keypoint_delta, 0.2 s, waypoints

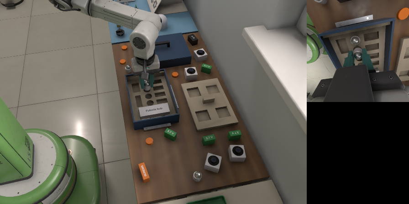R -42 774 703, 1 100 0, 98 0 19, 24. Base. Camera 832, -2 78 62, 100 2 0

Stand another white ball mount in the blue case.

R500501500523501504476501495 B500500500
